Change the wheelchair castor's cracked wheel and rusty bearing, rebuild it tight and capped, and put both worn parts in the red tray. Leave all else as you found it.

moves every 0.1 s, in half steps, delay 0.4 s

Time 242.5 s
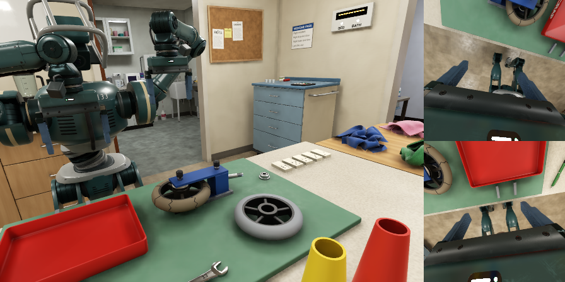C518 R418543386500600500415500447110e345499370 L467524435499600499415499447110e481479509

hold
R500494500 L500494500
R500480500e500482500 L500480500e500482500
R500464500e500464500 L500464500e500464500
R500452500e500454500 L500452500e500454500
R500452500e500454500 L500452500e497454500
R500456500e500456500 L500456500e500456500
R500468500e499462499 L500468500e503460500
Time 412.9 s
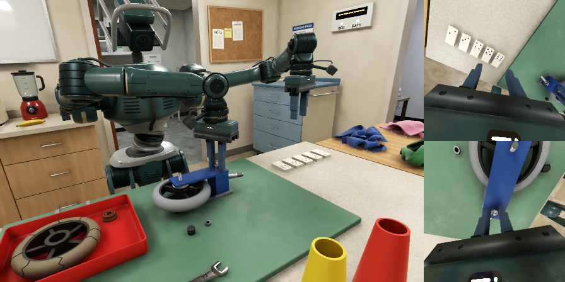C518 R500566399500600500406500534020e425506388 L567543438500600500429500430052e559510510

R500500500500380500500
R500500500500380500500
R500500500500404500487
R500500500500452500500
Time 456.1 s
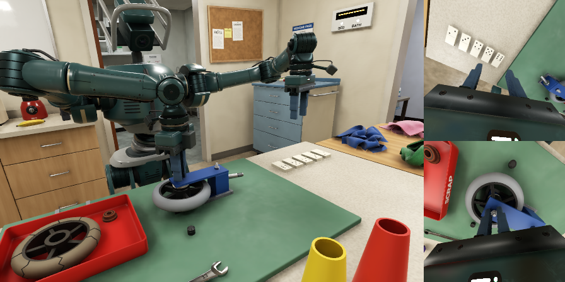C518 R476566386500600500555500584012e402499379 L567543438500600500429500430052e559510510

R501502501499620501500
R501502501499618501500
R501502501500620500500e507474513
R501502501501612501500
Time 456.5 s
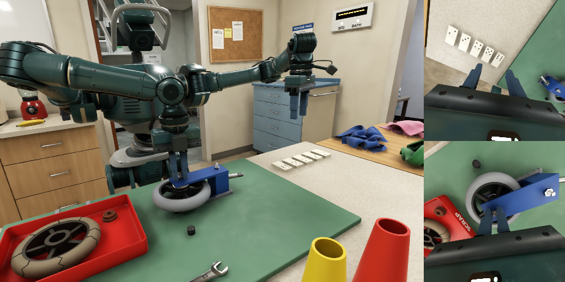C518 R476566386500600501599500512012e402494381 L567542438501600500429500430052e559510510

R501502501501572501500
hold
R501500501500504500500
hold
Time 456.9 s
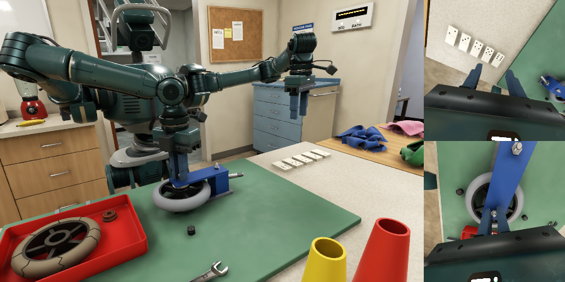C518 R476566386500600500573500432012e404489383 L567543438501600500429500430052e559510510

hold
R501500501500500500510
R501500501500498500508
hold
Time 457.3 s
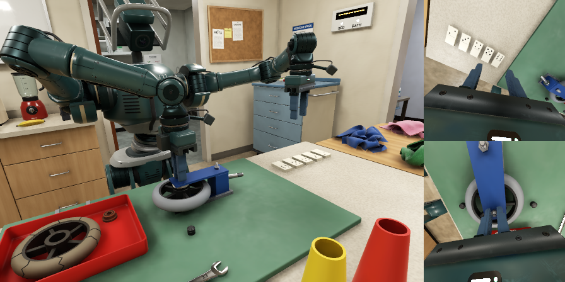C518 R476566386500600500557500418012e404489384 L567543438500600500429500430052e559510510

hold
R499500499500492500500
R500500500501452499500
R500500500501408499500
R499502499500386500500
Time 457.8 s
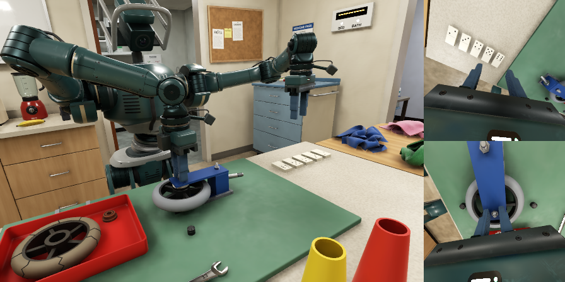C518 R476566386500600500557500418020e405489384 L567543438500600500429500430052e559510510

R500500500500380500500
R500500500500380500500
R500500500500382497500
R500500500501380499500e493516493
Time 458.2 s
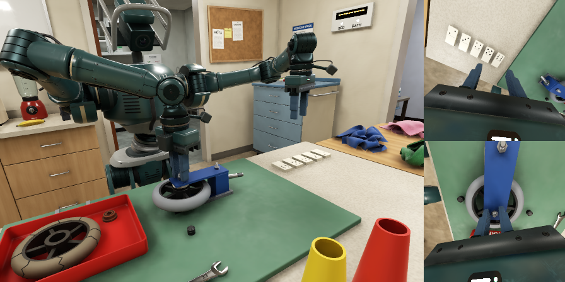C518 R476566386500600501587500450020e403492382 L567543438500600500429500430052e559510510

R500500500500380500500
R500500500500380500500
R500502500501382499500
R499500499501380499500
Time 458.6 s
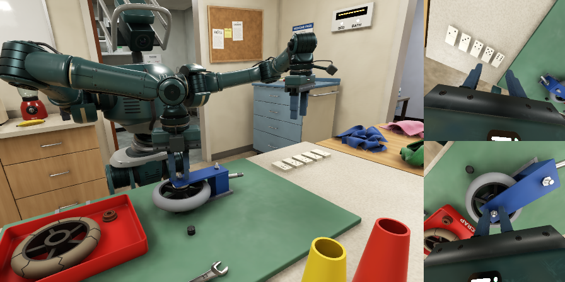C518 R476566386500600500594500534020e402497380 L567543438500600500429500430052e559510510

R500500500500380500500
R500500500500380500500e500510497
R501500501501382499500
R500500500501380499500
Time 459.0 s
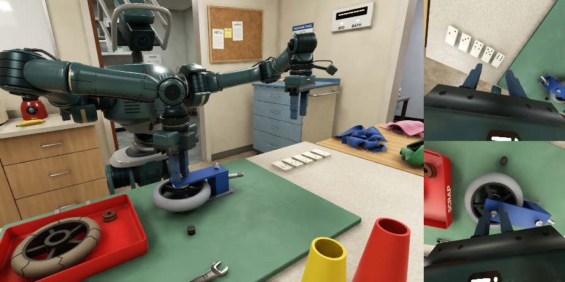C518 R476566386500600501534499594020e402501378 L567543438500600500429500430052e559510510

R500500500500380500500
R500500500500380500500
R500500500500382500500
R499500499501380499500e499508499
